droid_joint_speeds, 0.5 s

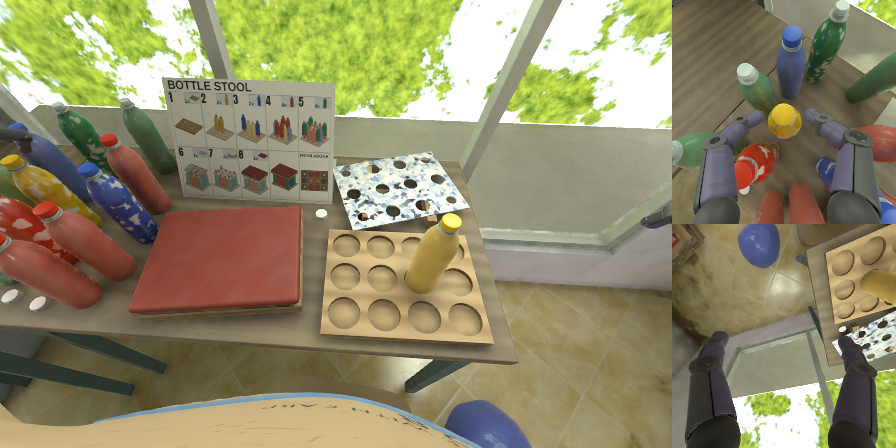R joints 159 54 -135 119 -84 29 70, 331 -403 1128, 14 -5 -99, 29 96 0, 126, tips 0 -74 146, 0 74 147. L joints 127 83 -121 85 -67 -25 -138, 414 709 1041, 43 47 -77, 74 -67 0, 47, tips 0 32 146, 0 -31 147. Torso joints 528. Base. Head 9 53. Camera 92 13 1389, 60 9 -80, 16 -99 0

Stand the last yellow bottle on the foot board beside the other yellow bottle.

[0.00, 0.00, 0.00, 0.00, 0.00, 0.00, 0.00, 0.00, 0.000, 0.000, 0.000, 0.000, 0.000, 0.000, -0.10, -0.01, -0.04, -0.03, 0.14, 0.01, -0.01, 0.78, 0.000, -0.014, 0.000, 0.000, 0.016, 0.000, 0.000, 0.000, 0.000, 0.000, 0.00, 0.00]
